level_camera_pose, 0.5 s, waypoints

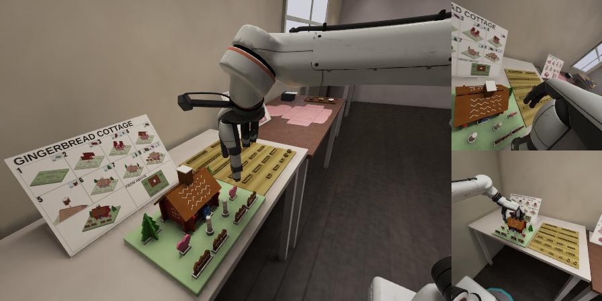R 5 277 475, 1 100 4, -13 -4 99, 90, tips 21 11 177, 34 122 178, 9 122 178, -14 57 94, -31 55 85. Base. Camera 482, -2 46 89, 100 5 0
R501569369501600504487496599090t500500500i500500500m500500500r500500500l500500500 B500500500

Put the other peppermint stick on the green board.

R504567369501600503465497594090r500499500l501500499
